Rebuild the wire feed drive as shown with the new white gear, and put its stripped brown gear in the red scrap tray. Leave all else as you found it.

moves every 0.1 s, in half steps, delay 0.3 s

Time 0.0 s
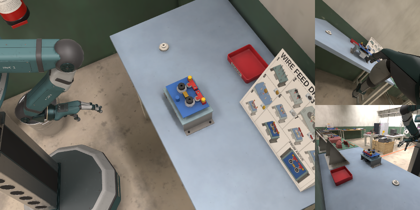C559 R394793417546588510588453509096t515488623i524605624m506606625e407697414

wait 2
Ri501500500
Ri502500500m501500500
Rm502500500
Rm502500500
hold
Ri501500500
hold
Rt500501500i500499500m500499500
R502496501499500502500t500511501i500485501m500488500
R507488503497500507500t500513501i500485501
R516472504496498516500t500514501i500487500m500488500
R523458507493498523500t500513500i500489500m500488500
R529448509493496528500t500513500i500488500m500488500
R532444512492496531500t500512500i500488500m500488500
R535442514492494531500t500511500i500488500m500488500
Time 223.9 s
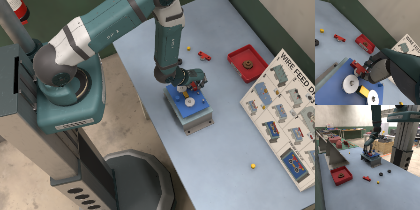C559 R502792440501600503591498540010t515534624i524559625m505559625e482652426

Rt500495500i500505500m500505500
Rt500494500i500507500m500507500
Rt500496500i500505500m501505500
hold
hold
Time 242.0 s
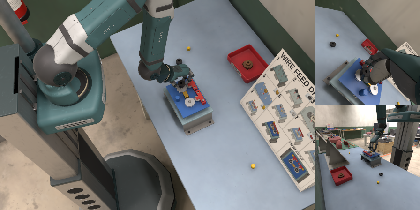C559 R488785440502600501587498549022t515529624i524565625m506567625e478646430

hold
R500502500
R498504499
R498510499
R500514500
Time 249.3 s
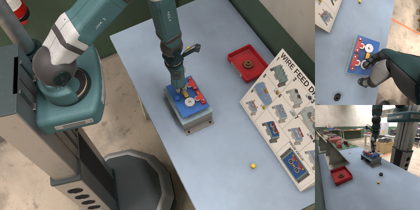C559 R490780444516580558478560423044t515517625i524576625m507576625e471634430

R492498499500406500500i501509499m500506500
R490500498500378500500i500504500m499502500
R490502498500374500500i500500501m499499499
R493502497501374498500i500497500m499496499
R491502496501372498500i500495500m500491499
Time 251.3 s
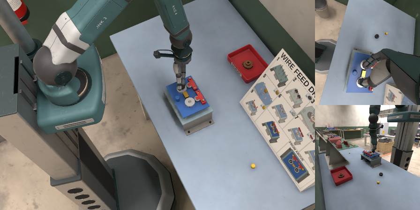C559 R488778435501580440500560580044t515517625i524576626m507577625e471634430

R505500509500374500500
R503502510500374500500
R503502510500382500500
R502502505500424500500
R501500503500470500500
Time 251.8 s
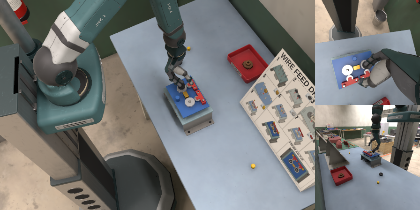C559 R493779438554580474428560535044t515517625i524576626m507577625e469634433

hold
R500500500500500500500
hold
hold
R500510500
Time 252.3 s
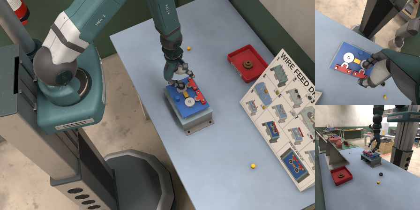C559 R493779441560580507421560491044t515517625i524576626m507577625e469634433

R500520500500508500500
R500518496500550500500
R503512493500594500500
R504510491500620500500i501506501m500505502
R502510490501628498500i501508501m500506502
R499510491501628498500i501509501m500507503
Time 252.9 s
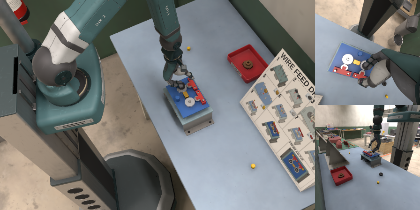C559 R492781440560580499420560501040t515517625i523571625m506572624e470635433

R497510490500628500500m500508503
R497510492500628500500i501510501m500509503
R494510493500628500500i501511501m501510503
R493510495500628500500i501511501
R491510496500628500500i501512501m501511502
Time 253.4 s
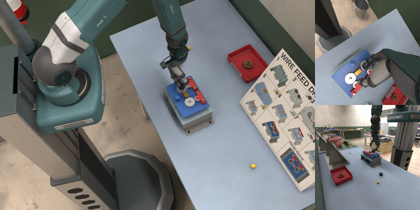C559 R490781436528580447463560571040t515517625i523572625m506572624e471636433

R491512501500628500500i501512501m500511502
R490512503499628502500i501513501m500512502
R491512505499628502500i501514501
R493512506499628502500i502514501m501512503
R494512509499628502500i502515501m501513503
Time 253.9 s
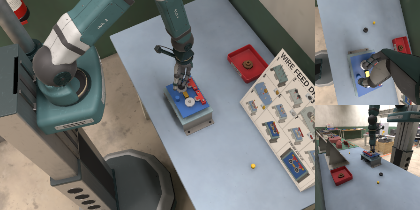C559 R486781437460581456555559559041t515517625i523573625m506573624e474636428

R496512509499628504500
R500512511499628504500i502516501m501514503
R502512512499628502500
R503512510499628502500i503516501m501514503
R505514509499628502500i503516500
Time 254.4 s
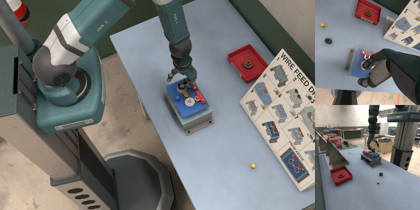C559 R484780441442580511579559486042t515517625i523574625m506574625e474635426

R509514506499628502500i503516500m501514503
R509514504499628502500
R510514502499626502500
R508512501500620500500i503516501
R506502500500578500500i503516500
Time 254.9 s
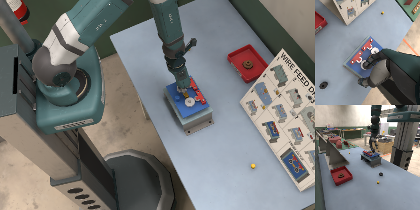C559 R487780444484580558522560423043t515517625i524575625m506575625e473634427

R502490501500526500500i503516500
R498492499500456500500
R492496499501406498500i501509500
R490502498501380498500i500503500m500502500
R490502498500374500500i499500500m500499499
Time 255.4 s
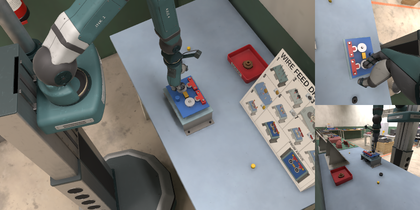C559 R491778445527580553464560429053t515517625i526585626m507584628e470632429

R493504497500372500500i500497500m500497499
R491502496500372500500i500495500m500493499
R491502494500372500500i500494500m499492499
R492500493500372500500i499494500m499493499
R497500490500372500500i499494500
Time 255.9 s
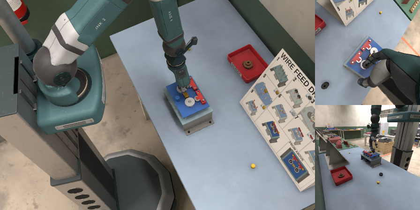C559 R486778444467580550544560433053t515517625i525585626m507585627e472633426

R498500488500374500500
R502500490500374500500
R502500490500374500500
R504502491500374500500
R507502492500374500500
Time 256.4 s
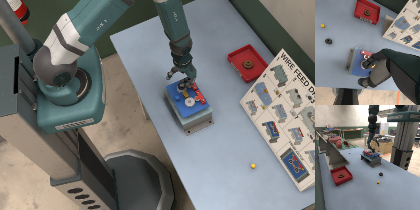C559 R484778440440580499580560502045t515517625i524577626m506577626e473634426

R509502493500374500500
R509502495500374500500
R510502497500374500500
R511500500500374500500
R509500504500374500500
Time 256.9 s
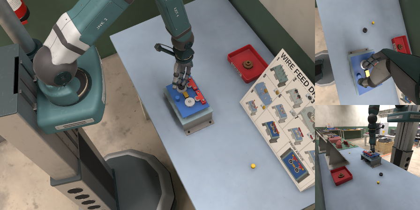C559 R487779436481580443526560576045t515517625i524577626m506576626e472635430

R509502506500374500500
R506502507500374500500
R506502507500374500500
R503502508500374500500
R502502507500382500500
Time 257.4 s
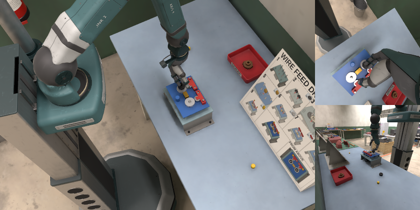C559 R491779436538580453450560562045t515517625i524577626m506576626e470634432

R502500507500422500500
R501500503
hold
R500500500500500500500
R500500500
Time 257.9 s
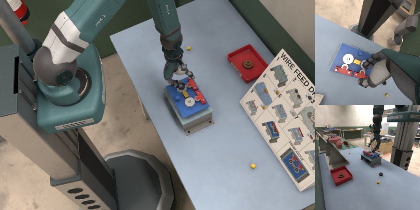C559 R493779440560580507421560491045t515517625i524577626m506576626e469634433

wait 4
R499500502
hold
hold
hold
R501512498
R501520496500508500500
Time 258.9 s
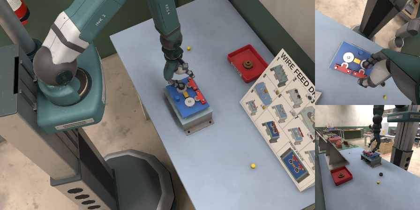C559 R493779441560580507421560491045t515517625i524577626m506576626e469634433

R500518494500550500500i500501500
R503514493500596500500
R504512491500620500500i501506500m501506501
R502510490501626498500i501508501m501507502
R500510489501628498500i501509501m501508502
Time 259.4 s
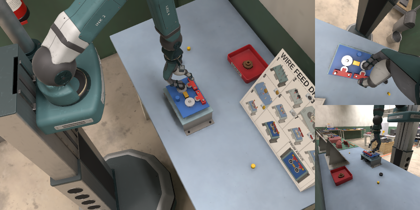C559 R492781439559580487422560516039t515517625i523571625m506571624e470636434

R497510490500628500500i501510502m502509503
R495510491500628500500i501511502m502510503
R492510493500626500500m501510503
R490512494500628500500i501512501m501511503
R489512496499628502500i502513501m501511503
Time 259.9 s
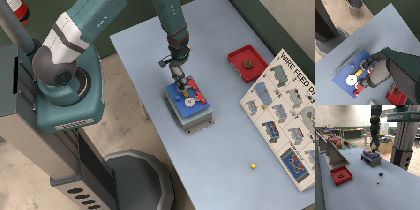C559 R490781436515580442480560577040t515517625i523572625m506573624e471637432

R489512500499628502500i502514501m501512503
R488512504499628502500i502515501
R489512506499626502500i502516501m501513504
R491512507499628502500m501514504
R494512510499628502500i502517500m502514503
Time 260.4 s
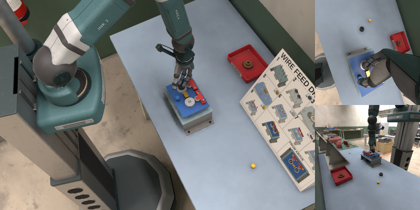C559 R486781437455581461561559552041t515517625i523572625m506573624e474637428

R496512511499626504500m502515503
R499514513499626504500i502517501
R501514513499626502500i502516501m502515503
R504514512499628502500i502516501
R506514511499628502500i503517500
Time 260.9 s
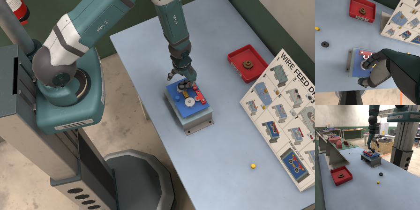C559 R484781441443580518577560477043t515517625i524575625m506575625e474635426

R510516508499626502500m502515502
R510516506499628502500
R512516503500628500500
R510514502500618500500i502517500
R508502501500576500500
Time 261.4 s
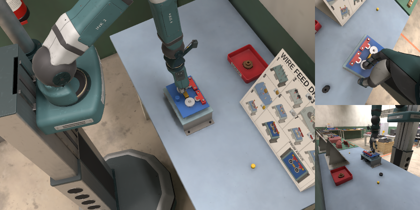C559 R488780444497580560504560420043t515517625i524575625m506576625e472634428

R504492500500524500500i502517500
R498492499501458498500
R492498499501406498500i502510500m501508501
R490502498501378498500i501505500m500503500
R490502498500372500500i501502500m500500501
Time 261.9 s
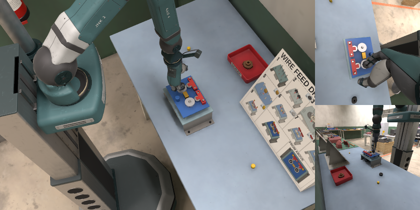C559 R490779445523580555469560426053t515517625i525585625m508585627e470633430

R493504497500372500500i501499501m500498500
R493504497500372500500i500497501m500496500
R493502495501372498500i500495501m499495499
R492502493501372498500i500495500m499493499
R497502492500374500500i500494499m499494498
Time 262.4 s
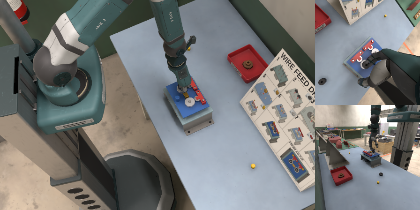C559 R486779443461580546551560438053t515517625i525585626m508585627e472633426

R497500490500374500500i499495499
R500500489500374500500
R503500488500372500500m500499500
R506502491500374500500i500499500
R507502492500374500500
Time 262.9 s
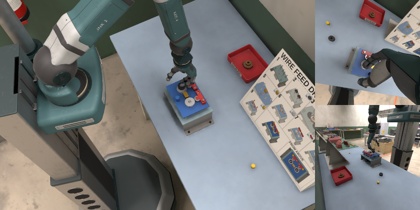C559 R484779440440580492579560510045t515517625i524578626m506577625e473634426

R507502492500374500500
R509500495500374500500
R510500497500376500500
R511502500500374500500
R509502504500374500500
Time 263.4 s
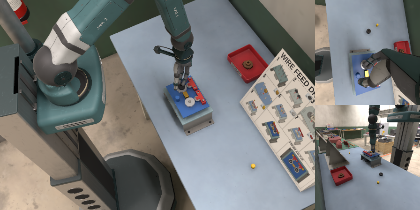C559 R487779435488580441517560578044t515517625i524576626m506576625e472635430

R509502504500374500500
R507502505500374500500
R506502507500374500500
R505502510500374500500
R503502510500382500500
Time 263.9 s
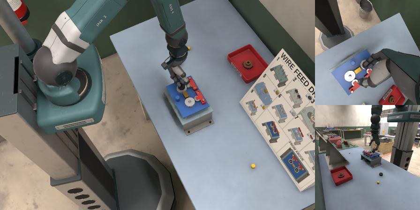C559 R492780437547580463438560550044t515517625i524576626m506576625e470635433

R502500507500422500500
R499500502500468500500
hold
hold
R500510500
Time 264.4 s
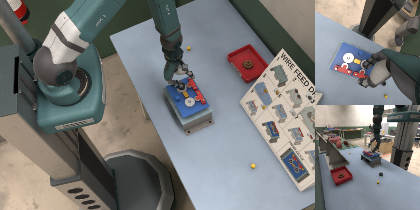C559 R493780441560580507421560491044t515517625i524576626m506576625e469634433

R501520498499510502500
R501518496500550500500
R505514493500596500500m500503501
R505510493500622500500i501507501m500506502
R504510491501628498500i501508501m500507503
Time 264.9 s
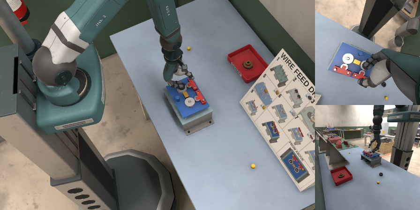C559 R492781440560580499420560501039t515517625i523571625m506572624e470636434

R500510489501628498500i501510501m501508503
R497510490501628498500i501510501m501509503
R495510491500628500500i501511501m501510503
R494512493500628500500i501511501
R491512494500628500500i501512501m501511503
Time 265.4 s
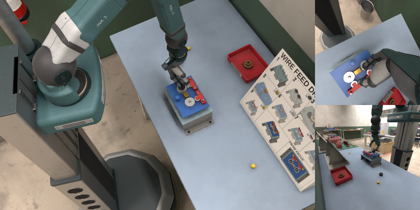C559 R491781437533580450456560566040t515517625i523572625m506572624e471637433

R491512496500628500500i501513501
R491512501499628502500m501512503
R490512503499628502500i501514501m501513503
R491512505499628502500i501515501
R493512508499628502500i501516501m501514503
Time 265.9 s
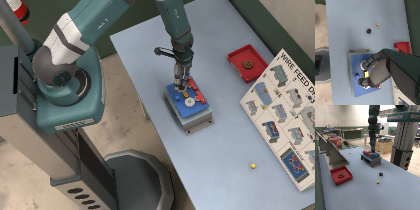C559 R486781437465580452548559565041t515517625i523572625m506573624e474637429

R494512509499628504500i502516501m501514503
R496512509499628504500m501515503
R500512511499628504500i502517501
R502514512499628502500m501515503
R505514510499628502500
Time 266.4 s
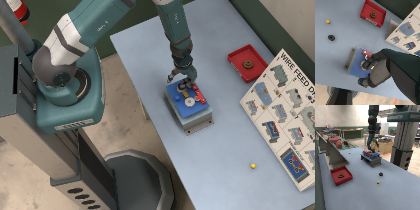C559 R484781440441580504580560495042t515517625i523574625m506574625e474636426

R505514509499628502500i503517501m502515503
R508514507499628502500
R509516506499628502500i503517500
R510516502499628502500
R510514502500620500500
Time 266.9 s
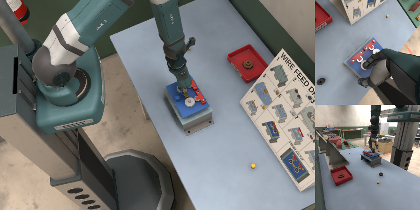C559 R487781444484580558522560423043t515517625i523575626m506576625e473635428

R506502500500578500500i503518500
R502492501500524500500
R498494499500458500500
R492498499501406498500i501510499
R490502498503378499500i501506499m500503500
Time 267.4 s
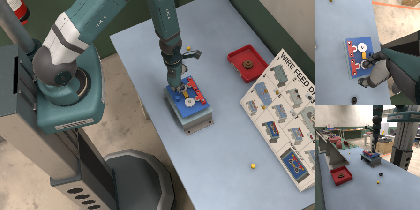C559 R491779445528580552461560430050t515517625i525582626m507582627e470633430

R490502498500374500500i500503500m499500500
R493502497500372500500i501500500m499498499
R493502495500372500500i500498500m499496499
R493502495501372498500i500496500m500492499
R494502493501374498500i499495500m500493499
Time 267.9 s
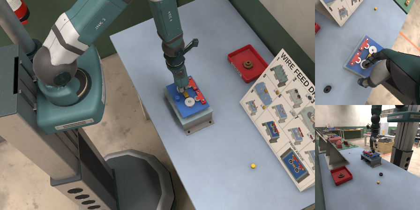C559 R487779444479580556527560425055t515517625i525587626m507586627e472633427

R497500492500374500500i499493500m500495499
R500500489500374500500i499494500
R502500490500374500500i500495500
R502502490500372500500
R504502491500372500500i500499500
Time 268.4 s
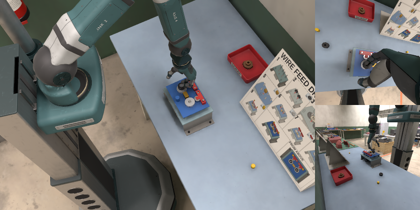C559 R484779441440580506579560492047t515517625i524580626m507577626e473634426

R506502490500374500500
R509502493500374500500
R510500495500374500500
R511500500500374500500
R509502499500374500500
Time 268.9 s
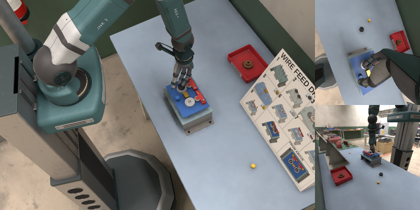C559 R486779436468580449542560568044t515517625i524576626m507577625e473635428

R508502501500374500500
R509502504500374500500
R508502507500376500500
R505502509500374500500
R503502510500374500500
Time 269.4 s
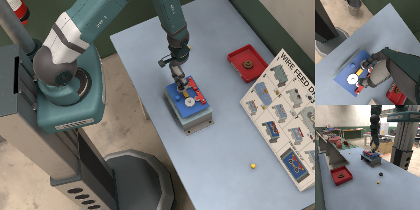C559 R491780436538580453450560562044t515517625i524576626m507577625e470635432

R502502507500382500500
R502500505500422500500
R501500503
hold
hold
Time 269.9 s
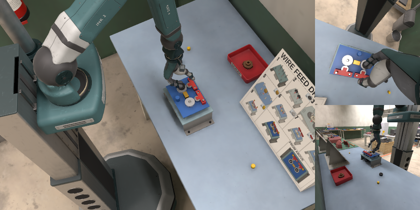C559 R493780440560580503420560496044t515517625i524576626m507577625e469635433

R500510500
R501520498499508502500
R500518496499548502500
R503514493500594500500
R504510491501622498500i501507501m500506502
